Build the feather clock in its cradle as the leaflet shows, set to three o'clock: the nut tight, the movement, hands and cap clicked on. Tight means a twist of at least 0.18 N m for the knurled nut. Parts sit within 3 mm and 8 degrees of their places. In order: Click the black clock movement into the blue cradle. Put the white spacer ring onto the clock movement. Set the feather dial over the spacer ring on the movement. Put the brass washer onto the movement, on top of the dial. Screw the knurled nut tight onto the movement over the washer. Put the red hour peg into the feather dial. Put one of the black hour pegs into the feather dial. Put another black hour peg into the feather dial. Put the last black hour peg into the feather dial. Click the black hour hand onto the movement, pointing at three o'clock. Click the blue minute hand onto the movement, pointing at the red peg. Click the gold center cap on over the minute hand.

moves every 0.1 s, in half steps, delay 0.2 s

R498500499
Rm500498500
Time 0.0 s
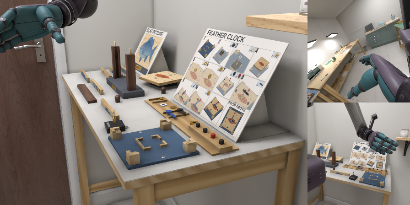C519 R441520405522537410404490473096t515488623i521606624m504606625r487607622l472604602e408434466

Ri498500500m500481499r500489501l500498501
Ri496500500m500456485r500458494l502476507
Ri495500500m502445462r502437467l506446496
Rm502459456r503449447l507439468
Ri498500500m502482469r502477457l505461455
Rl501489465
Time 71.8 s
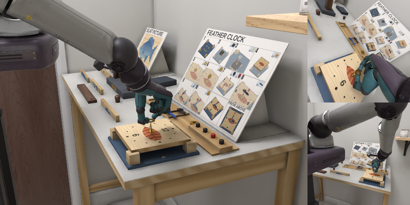C519 R496585457502600503562497579009t518530607i518562608m506544565r490542557l479541552e413486404

R499498504
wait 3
R499514502494500502500
R499528502491500505500
R499532502491500505500
R500526500
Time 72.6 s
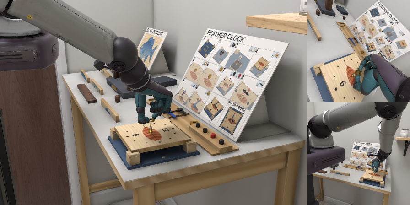C519 R496586458501600502562498579009t518530607i518562608m506544565r490542557l479541552e416485404

R498518499
R498510501
R500506500
R501502502
R499502502
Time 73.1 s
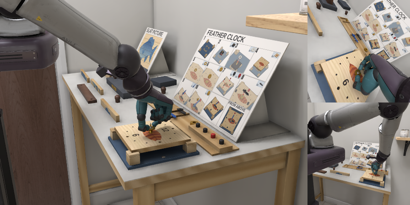C519 R496591458499600499562501579009t518530607i518562608m506544565r490542557l479541552e419485405

hold
hold
R496500501
R498502501
R498504501
R501504502
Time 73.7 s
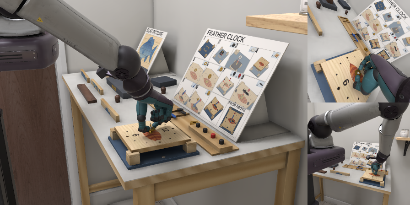C519 R496592458499600499562502579009t518530607i518562608m506544565r490542557l479541552e419486405

hold
R499502502
Rt499502497r500501500l500501500
hold
hold
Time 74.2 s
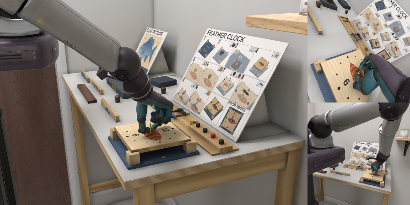C519 R496593458499600499562502579009t518530607i518562608m506544565r490542557l479541552e420486405

hold
R499502502
R501506502
R501506502
R501506502t500502499i500497499
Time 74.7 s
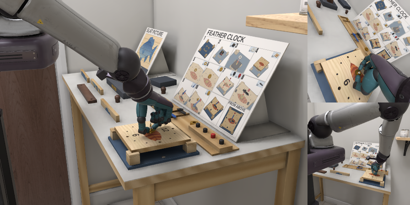C519 R496593458499600499562501579009t517530606i518562608m506544565r490542558l478542552e420486405

Rt500501500i500499500
Rt500499500i500501500
Rt500496501i500504500
Rt499494500i499506500
Ri499509500m500499504r500498503l500499502
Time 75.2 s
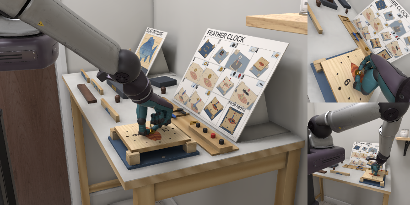C519 R496594458500600499562501579009t517529606i518562608m506544565r490542558l478542552e420487405

Rt500498499i499508500m500500506r500498504l500498505
Ri499507500m500500506r500499503l500499504
Rm500500505r500500502l500500503
Rm500500504r500500502
Ri499501500l500500502
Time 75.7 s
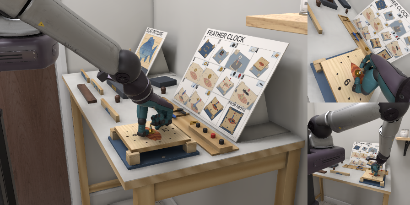C519 R496594458499600499562501579019t517524606i517572607m506544571r490541561l478540556e420487405

Ri500500501r500500502
Ri500499501r500500502l501500501
Ri500498501r500500502l501499501
Rr500500502
R498494501i500498500
R498486501i500498500
R498472501
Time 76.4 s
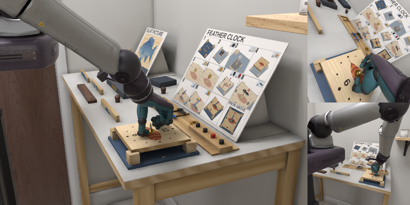C519 R496594458500600499562501579019t517524606i517572608m506544574r490540565l479539559e420487405

R499460502
R505448509500506494500t500498500i500502500
R517440522499514484500
R535448542499524475500
R554466563500530471500
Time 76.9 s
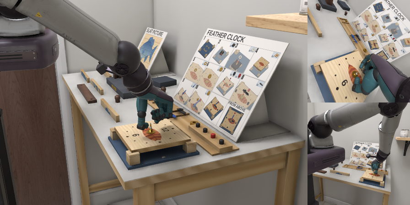C519 R497585459503600498564499577020t517523606i517572608m506544574r490541566l479539559e418480406

R572486581501532475500
R585500592503534480500e674418618
R592514594504534493500e679442633
R594526591506536505500e664470639
R586534581506534515500e639488632
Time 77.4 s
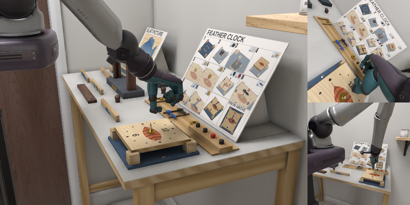C519 R511582473517598497578488562021t517522606i517572608m506544574r490541566l479539559e445463424

R572540568506530519500e612502619
R553542551506524521500e585510596
R535542534503518518500e564518575
R520536519502514514500
R509528510
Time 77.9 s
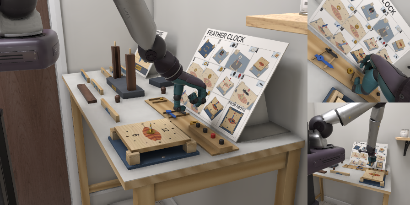C519 R527590488505600499590496542021t517522606i517572608m506544574r490541566l479539559e469463447

R503516503501506504500
R498508501
hold
hold
R498500501
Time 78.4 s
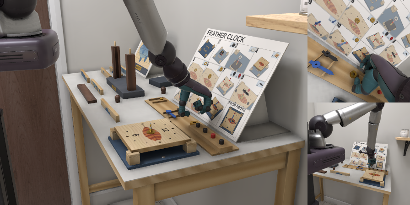C519 R529595490500600500593500537021t517522606i517572608m506544574r490541566l479539559e472465451

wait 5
R498498499
hold
hold
R499516502
R499532504
R499538504
R499530502
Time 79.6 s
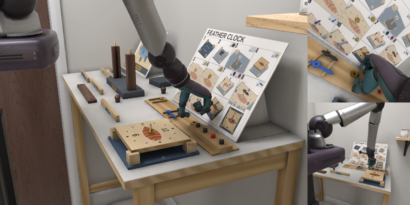C519 R529597490500600500593500537021t517522606i517572608m506544574r490541566l479539559e473467451

R498522501
R498514499
R498510499
hold
hold
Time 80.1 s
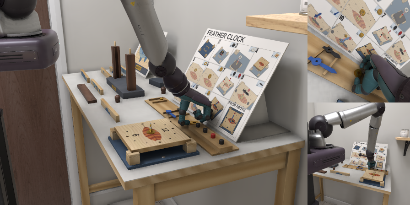C519 R529603490500600500593500537021t517522606i517572608m506544574r490541566l479539559e475472450

hold
Rt500505500i500495500
hold
Ri500495500
Ri501495500
Ri501495500
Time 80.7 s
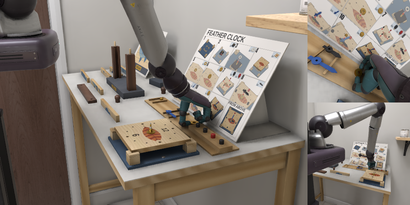C519 R529603490500600500593500537014t517526606i517568608m506544574r490541566l479539559e476472450

Rt500502500i500495500
Rt500499500i500499499
R498500501t500502499i500498498m500500499r500500499l500500499
Rt501504498i501496497m500500497r500500497l501500497
Rt501505498i501495498
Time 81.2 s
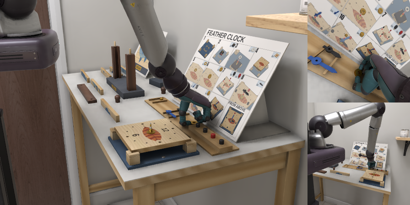C519 R529603490500600500593500537012t517527606i518564607m506544573r490541565l479539559e476472450

Rt501505498i501494498m500500497r500500497
Ri501493498m500500497r500500497l500500498
Rm500500497l500500498
Rm500500497r500500497l500500498
Rm500500497r500500497l501501498
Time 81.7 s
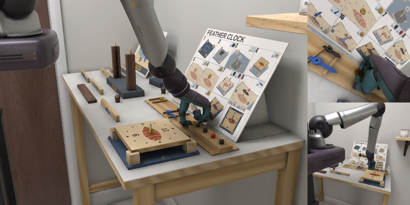C519 R529603490500600500593500537010t518529606i518564608m506544569r490540561l479539555e476472450

hold
R498498501t500504498m500500497r500501498l500501498
R498492501
R498484501
R500476500m500501498r499501498l500501499
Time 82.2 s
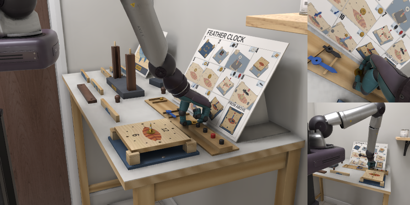C519 R529602490500600500593500537010t518529606i518564608m506544565r490541558l479541552e476472450

R497470497499498498500
R486458489497490490500
R473446479497480482500r500502499
R456440463495474476500
R443444448494470473500
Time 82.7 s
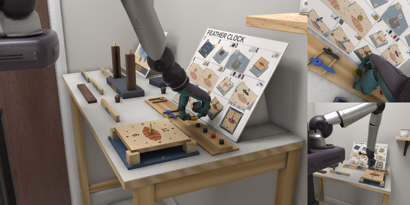C519 R527594488506600499590495543010t518529606i518564608m506545563r490543556l478542551e471467447

R431450437493468477500
R423458429492468481500
R419464424493468492500
R417470422496466499500
R421478421496466509500
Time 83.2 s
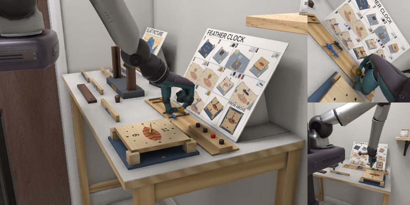C519 R514585476520598497578486562010t518529606i518564608m506545563r490543556l478542551e448465424

R427484421497468518500e313612395
R440492430499472523500e359604431
R453500445501474525500
R466508464503478524500
R479512479504482520500
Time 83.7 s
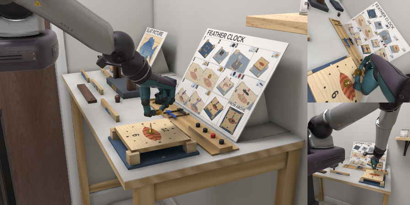C519 R499582460510599498563495578010t518529606i518564608m506545563r490543556l478542551e414483405

R489512491502488514500
R494510495500492508500
R498506501
R498504501
hold
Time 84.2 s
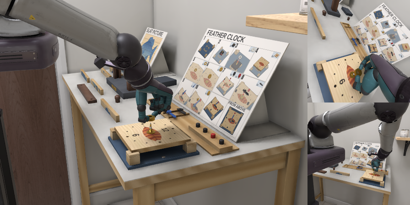C519 R496585457500600500555500583010t518529606i518564608m506545563r490543556l478542551e413489403

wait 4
R499498504
hold
hold
R499500502
hold
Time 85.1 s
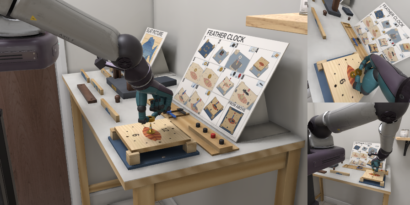C519 R496585457500600500555500583010t518529606i518564608m506545563r490543556l478542551e413488403

hold
R500514500502498499500
R500528500
R500534500502500499500
R498526501
R500516500
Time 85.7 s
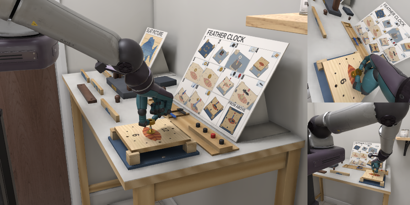C519 R496589457500600501555499584010t518529606i518564608m506545563r490543556l478542551e414492403

R500510500
R499506502
hold
hold
R497500503
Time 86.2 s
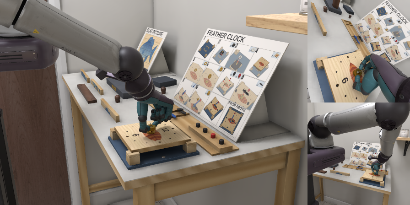C519 R496591457500600501555499584010t518529606i518564608m506545563r490543556l478542551e415494403

hold
R496502501
hold
R499502502
hold
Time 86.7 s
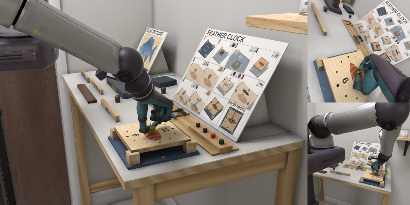C519 R496592457500600501555499584010t517529606i518564608m506545563r490543556l478542551e415494403

R499502502
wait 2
R499502502500508500500t500508496i502490495m500500501r500500501
R498502501500518500500t500511495i502487493
R498502501500524500500i503486493
R498502501500526500500t501511495r500500499
R498502501500532500500m500500499
R498504501500538500500
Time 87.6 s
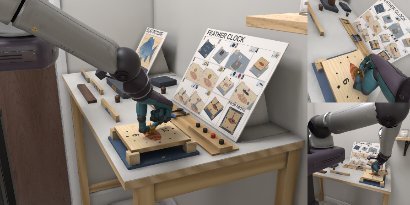C519 R496592457500600501563499578010t516530606i518564608m506545563r490543557l478542551e415489403

R496504501500542500500
R496504501500544500500
R496504501500544500500
R496504501500544500500
R496504501500546500500
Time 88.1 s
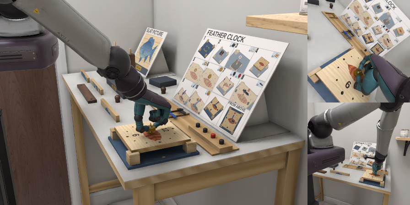C519 R496592457500600501582499557010t515530606i519564608m506545563r490543556l478542551e425473410

R496504501498546501500
R496502501498546501500t504511495
R496502501498544501500
R496504501498544501500
R496504501498544501500
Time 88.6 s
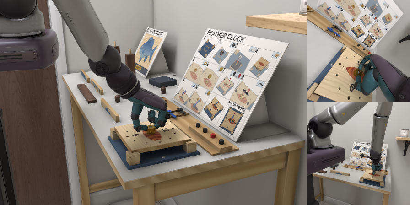C519 R496592457500600501596499527010t516530606i519564608m506545563r490543556l478542551e443459425

R496504501498544501500
R496504501500546500500
R496504501499546498500
R497504503500546500500
R497504503498544501500
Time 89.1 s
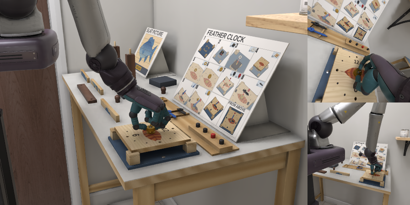C519 R495592457501600501600499495010t516530606i519564608m506545563r490543556l478542551e453456435

R497504503498544501500
R496504501498544501500
R496504501500544500500
R497504503500544500500
R497504503500544500500
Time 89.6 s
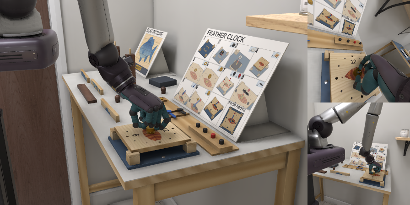C519 R495592457501600500593499463010t517530606i519564608m506545563r490543556l478542551e461455444

R497504503498546501500
R497504503500546500500
R497504503500546500500t504511495
R497504503500544500500
R497504503500544500500
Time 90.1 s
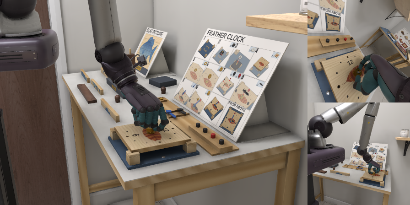C519 R495592457501600500576499435010t517530606i519564608m506545563r490543556l478542551e466456452

R497504503500544500500e517508524
R497504503500544500500
R499504502500544500500
R499504502501544502500
R499504502499546502500
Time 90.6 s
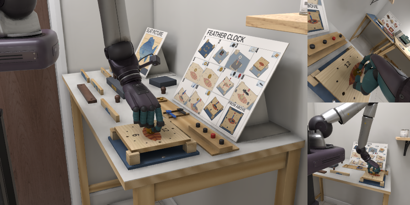C519 R494592457501600500551499414010t518529606i519564608m506545563r490543556l478542551e470456457

R499504502498546501500e514514506
R499504502500546500500
R499504502500544500500
R499504502500544500500
R499504502500544500500
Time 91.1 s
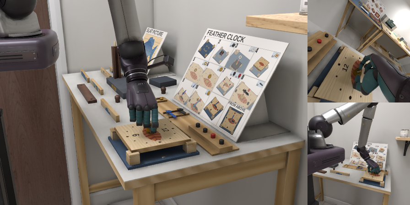C519 R494592458501600499517499401010t518529606i519564608m506545563r490543556l478542551e472458459

R499504502500544500500
R499504502500544500500
R499504502500546500500
R499504502501546502500
R499504502501546502500
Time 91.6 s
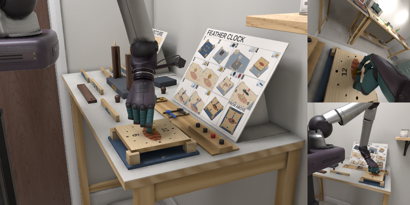C519 R494592458500600499488499401010t518529606i519564608m506545563r490543556l478542551e473460459

R499504502500544500500
R499504502500544500500
R499504502500544500500
R499504502500544500500
R499504502500544500500
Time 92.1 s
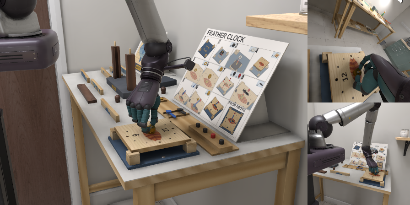C519 R494592458500600499456499410010t518529606i519564608m506545563r490543556l478542551e474463456

R499504502500546500500
R499504502502546499500
R500504500500546500500
R500504500500544500500
R500504500501542502500
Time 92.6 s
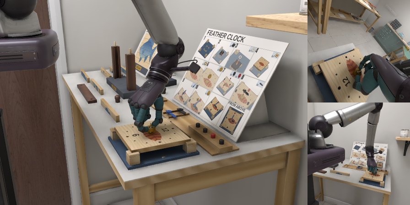C519 R494592459500600499427499432010t518529606i519564608m506545563r490543556l478542551e474466453

R498504501502530499500
hold
R498504501500506500500
hold
hold
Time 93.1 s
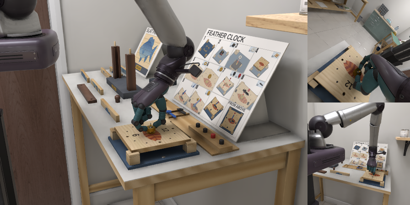C519 R495592459500600500415500447010t518529606i519564608m506545563r490543556l478542551e474468451

hold
R498504501500514500500
R498504501500528500500t504511495
R498504501500540500500
R500504500500544500500
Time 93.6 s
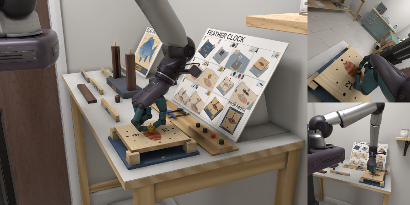C519 R495592459500600499412499453010t518529606i519564608m506545563r490543556l478542551e474469451

R500504500500546500500
R500504500501546502500
R500504500502546499500
R499504498502544499500
R499504498500544500500
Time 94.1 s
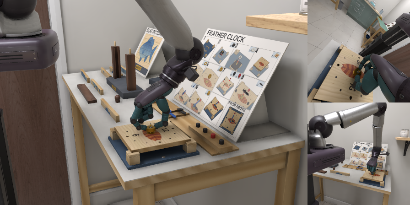C519 R495592459499600499401499487010t519529606i519564608m506545563r490543556l478542551e473471446

R499504498500544500500
R498504499500546500500e482520461
R498504499500546500500e475524451
R498504499502546499500e471532444
R498504499502544501500e469534444
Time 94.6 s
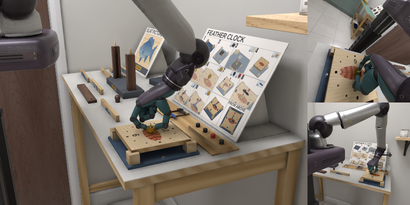C519 R496592459500600499401500517010t519529606i519564608m506545563r490543556l478542551e470474440

R498504499502544501500e465534444
R498504499500544500500e463534444
R498504499500546500500e461534447
R498504499500546500500e460534449
R498504499500546500500e456534450
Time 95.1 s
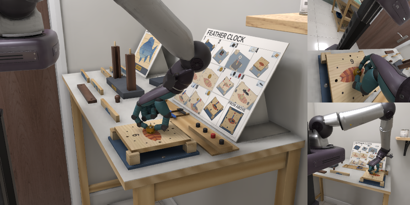C519 R496592459499600500412499547010t519529606i519564608m506545563r490543556l478542551e462480428

R498502499500546500500e454534451
R498502499500544500500e453534453
R498502499502544499500e452534456
R498502499502544499500
R498502499500546500500e452524464
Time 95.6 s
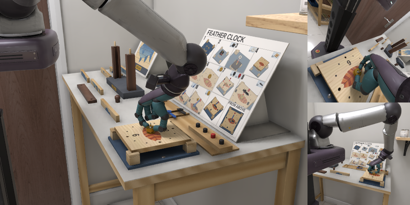C519 R496592459499600500432499573010t519529606i519564608m506545563r490543556l478542551e453486419

R496502499500546500500e452524466
R496502499500546500500
R496502499500544500500
R496502499500544500500e453514474
R496502499500544500500e448524472
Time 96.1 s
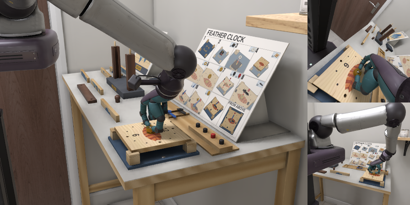C519 R497592458500600500460500591010t519529606i519564608m506545563r490543556l478542551e443489412

R496502499502546499500
R496502499502546499500
R496502499500546500500e455510482
R496502499500544500500
R496502499500544500500e451508483
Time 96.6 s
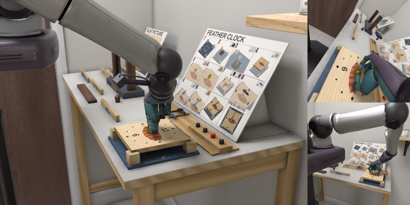C519 R497592458500600501492499600010t519529606i519564608m506545563r490543556l478542551e434492408

R496502499502544499500
R496502499502546499500
R496502499500544500500
R496502501500544500500
R494502502500544500500
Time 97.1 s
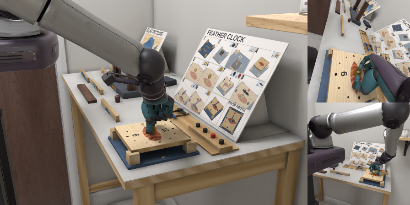C519 R497592457500600501524499597010t519529606i519564608m506545563r490543556l478542551e425491405

R494502502500546500500
R494502502500546500500
R494502502500544500500e486478502
R494502502500544500500
R496502501499544498500
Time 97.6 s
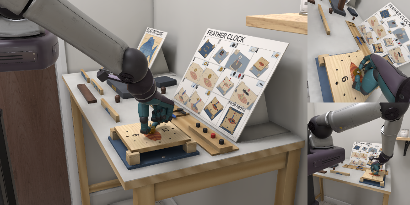C519 R496592457500600501554499584010t519529606i519564608m506545563r490543556l478542551e421485405

R494502502500544500500
R494504502500544500500e518456518
R495504504500544500500
R495504504500544500500
R495502504500544500500
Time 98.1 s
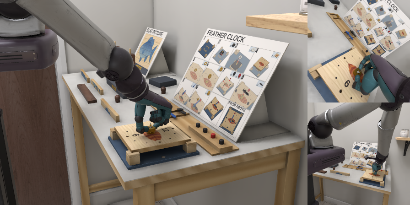C519 R496592457500600501578499562010t519529606i519564608m506545563r490543556l478542551e423476408

R495502504500544500500
R497502503500540500500e561452545
R497502503500534500500
R497502503500528500500e554466541
R497502503498526501500
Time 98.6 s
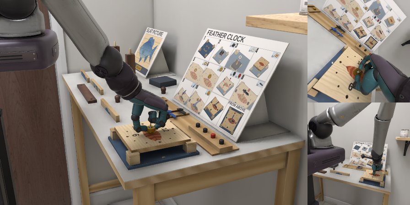C519 R496592456501600501594499534010t519529606i519564608m506545563r490543556l478542551e434465417

R497502503498518501500
hold
hold
hold
Rt503509497i501489495
